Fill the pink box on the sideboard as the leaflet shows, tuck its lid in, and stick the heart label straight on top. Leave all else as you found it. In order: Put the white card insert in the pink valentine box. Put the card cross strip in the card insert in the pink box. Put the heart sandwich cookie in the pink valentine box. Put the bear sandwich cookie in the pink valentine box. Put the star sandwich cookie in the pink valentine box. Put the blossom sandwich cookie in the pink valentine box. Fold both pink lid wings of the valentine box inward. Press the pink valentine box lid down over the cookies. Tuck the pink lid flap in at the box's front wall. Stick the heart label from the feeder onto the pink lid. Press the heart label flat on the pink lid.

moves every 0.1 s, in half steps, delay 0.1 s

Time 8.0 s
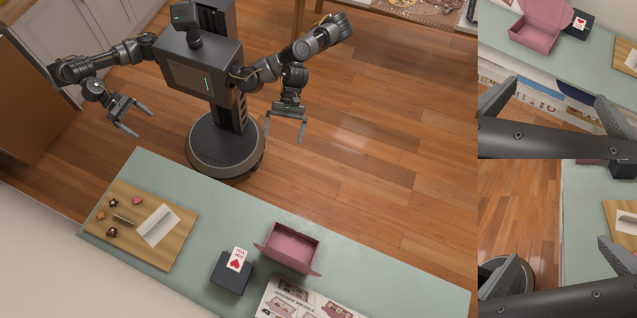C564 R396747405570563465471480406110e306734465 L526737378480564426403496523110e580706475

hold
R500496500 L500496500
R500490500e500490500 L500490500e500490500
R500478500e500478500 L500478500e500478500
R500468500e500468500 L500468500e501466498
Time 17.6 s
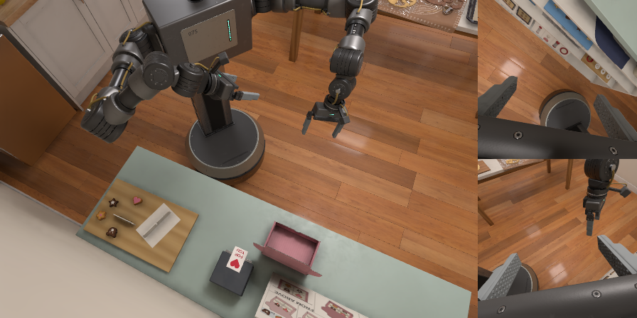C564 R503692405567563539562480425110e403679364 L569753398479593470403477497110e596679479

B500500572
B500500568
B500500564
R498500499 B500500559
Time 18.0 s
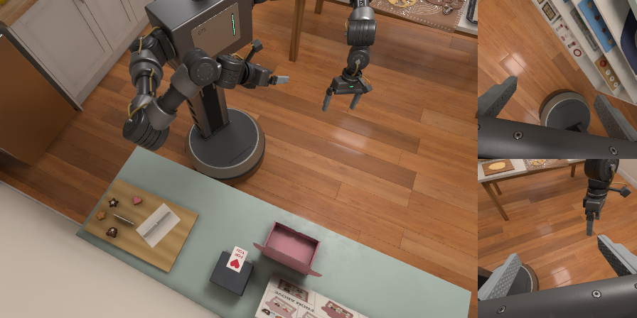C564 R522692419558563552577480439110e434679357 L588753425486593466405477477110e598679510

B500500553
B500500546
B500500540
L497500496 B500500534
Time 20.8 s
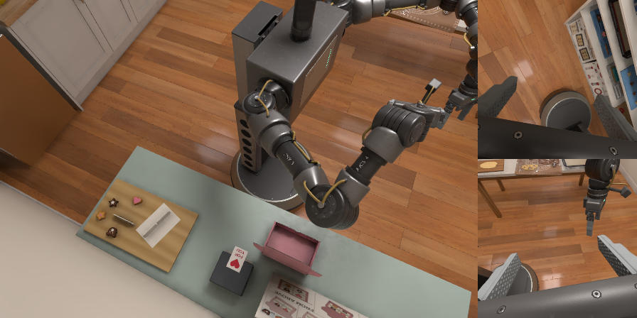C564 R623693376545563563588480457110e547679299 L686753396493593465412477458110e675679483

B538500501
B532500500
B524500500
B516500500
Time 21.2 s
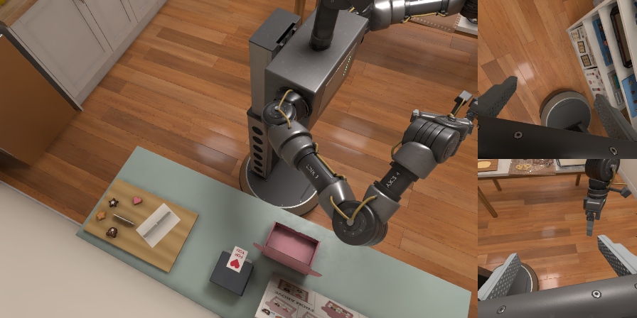C564 R637693366545563563588480457110e563679287 L700753387493593465412477458110e691679471

B508500500
B502500497
B499500490
B499500481
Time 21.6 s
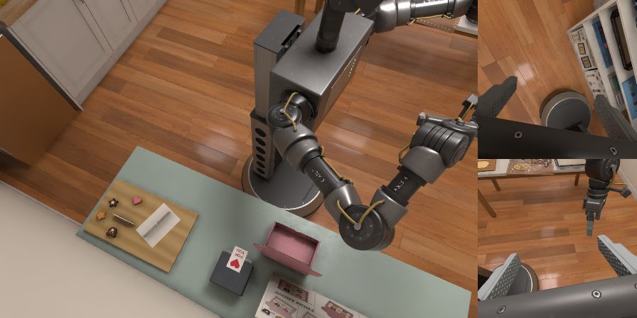C564 R638692365546563563588480457110e564679286 L701753385493593465412477459110e693679470

B500500472
B500500464
L500502496 B500500456
B500500448
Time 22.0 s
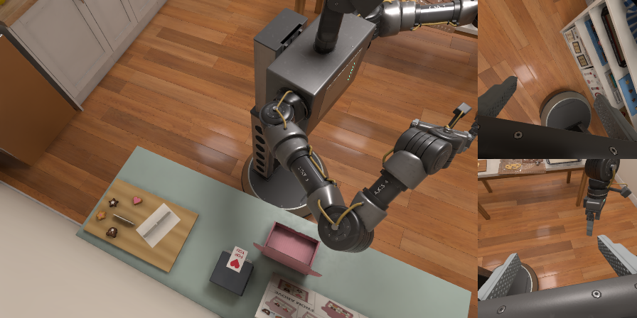C564 R630693355552563558582480447110e547679285 L695753368489593466408477469110e696679453

R496498500 L496498498 B500500442
L496498498 B500500437
B500500430
R498500499 B500500426
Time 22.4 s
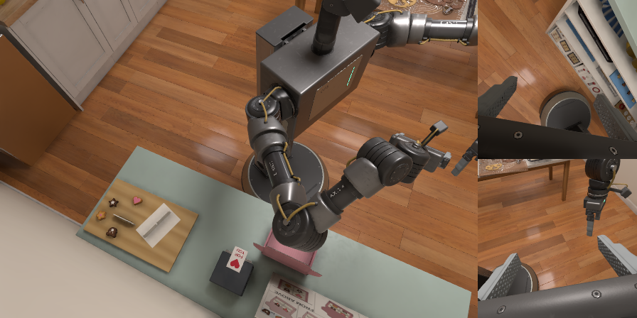C564 R613692341562563547571480432110e519679288 L679753341482593468404477487110e697679424

B500500422
R496500500 B500500421
B500500419
B500500419
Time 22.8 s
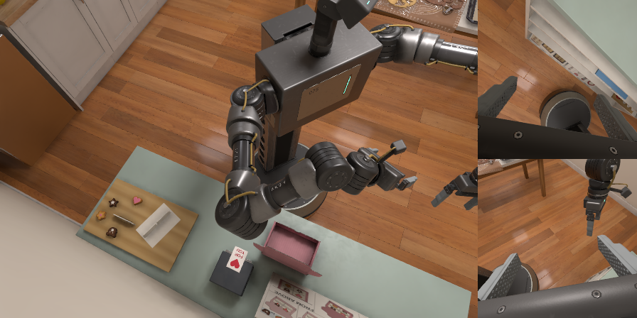C564 R589692328572563530553480417110e485679300 L653753312475593474403477510110e690679389

B500500419
B500500422
B500500424
B500500427
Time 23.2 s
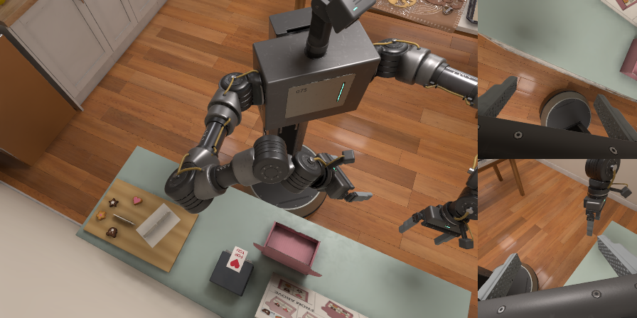C564 R565693322577563514534480408110e461679314 L625753293470593480408477531110e680679363

B500500431
B500500436
B500500442
B500500450
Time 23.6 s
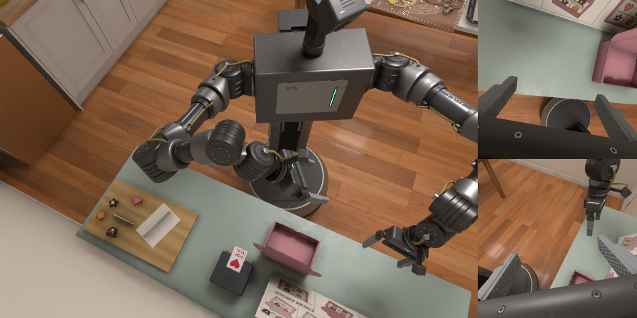C564 R542692321578563498514480403110e437679335 L594753280467593486416477549110e662679337

B500500457
R504498500 B500500464
L504500502 B500500473
B500500481
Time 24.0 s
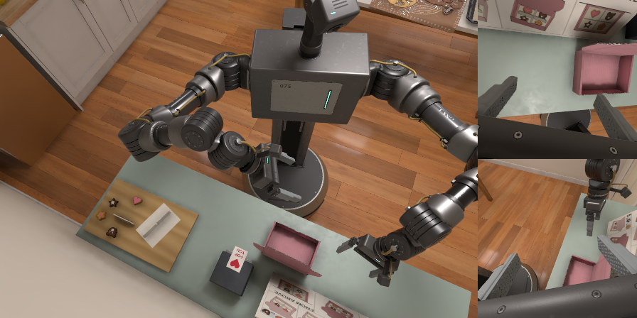C564 R527692323577563488501480402110e424679353 L573753276465593491423478560110e645679320

B500500490
R504500500 L504500500
hold
hold
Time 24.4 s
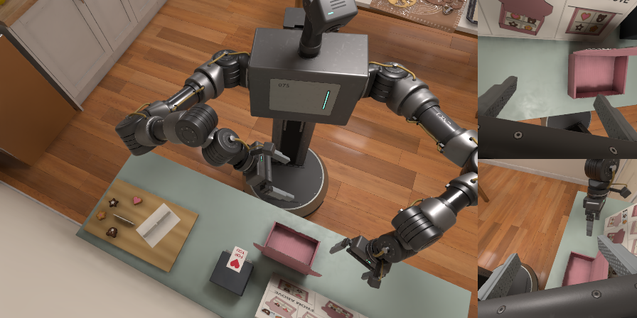C564 R525692323577563486499480402110e422679356 L571753275465593491424478561110e643679319

hold
hold
R469520501513512506500 L518498504500498500460
R437542501525526512492 L537498506500496500460
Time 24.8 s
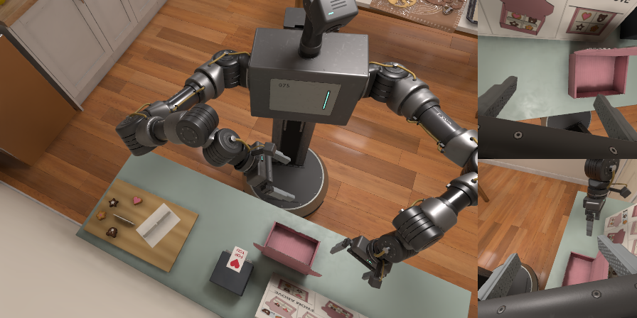C564 R523694323575564486497483402110e422679356 L572753275465593491424477561108e645679319

R413560501533538514500 L531498506500498500460
R402566500536544517478e448496549 L512498503498500499460
R394570501536548517500e450480558 L499498502498500499460
R392568500534550516483e454476560 L497500501500500500464
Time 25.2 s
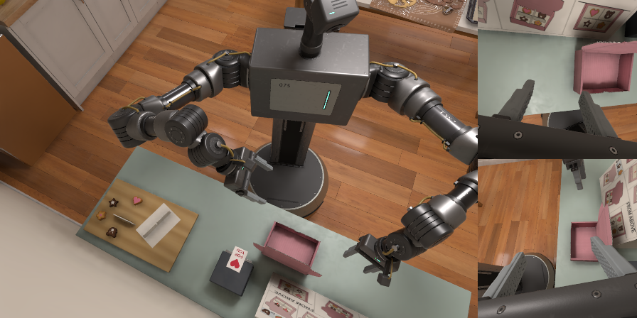C564 R504707323563575483468505405088e412678365 L576753276465593490423478560050e648679321

R395570501534550516500e460480556
R398570500532552517486e467480551
R398568500527554517500e471486546
R395568501525556516486e475488543
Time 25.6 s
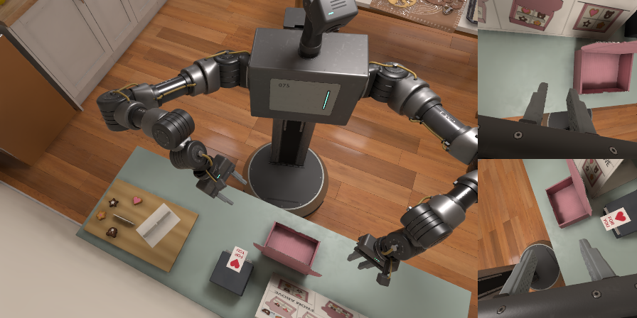C564 R486719323550585481439518423061e406676374 L576753276465593490423478560028e648679321

R395570501524556516500e479490539
R395570501522556515486e481492535
R395568501519558516500e485492531
R396566500515558516500e485498528
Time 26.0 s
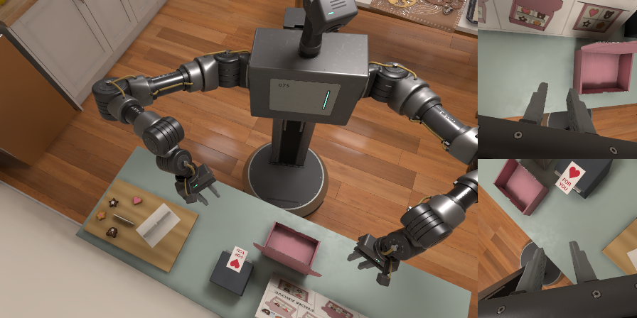C564 R462735323530593479410521461034e400674384 L576753276465593490423478560028e648679321

R396568500513560515500e486502524
R395568501510560516500e489504519
R395570501508562515500e489514515
R398568500504562515500
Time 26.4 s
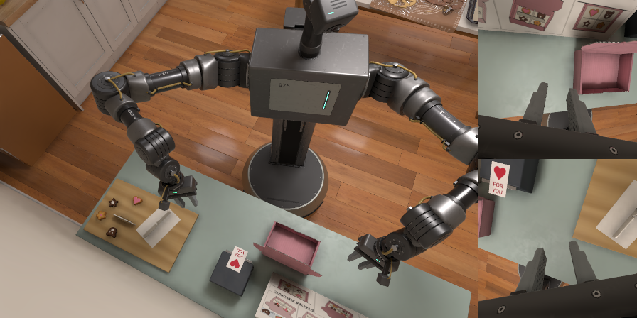C564 R443748324514597478401514498034e398674388 L576753276465593490423478560028e648679321

R400570501502562514500
R401572499499560515500
R401574499498560514500
R407574500493558514500
